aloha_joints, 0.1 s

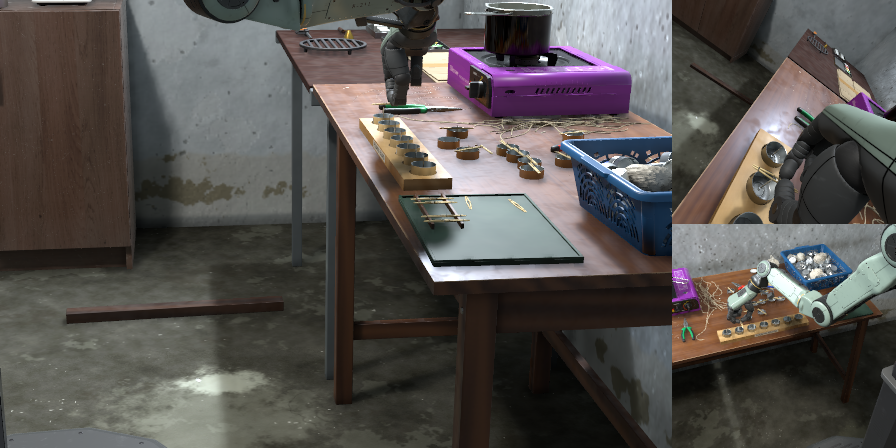R joints -15 28 67 36 -80 -69, 622 282 63, 0 3 -100, 12 99 3, 0, tips 22 46 129, 25 65 131, 8 53 85, -13 49 76. Torso joints 675. Camera 128 -1586 480, 19 93 -31, 98 -20 1
[-0.270, 0.485, 1.170, 0.627, -1.399, -1.203, 0.00, 0.022, 0.046, 0.129, 0.025, 0.065, 0.131, 0.008, 0.053, 0.085, -0.013, 0.049, 0.076, 0.675]

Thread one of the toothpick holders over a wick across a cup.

[-0.332, 0.532, 1.089, 0.623, -1.327, -1.175, 0.00, 0.022, 0.048, 0.128, 0.025, 0.063, 0.130, 0.008, 0.053, 0.085, -0.013, 0.048, 0.076, 0.675]
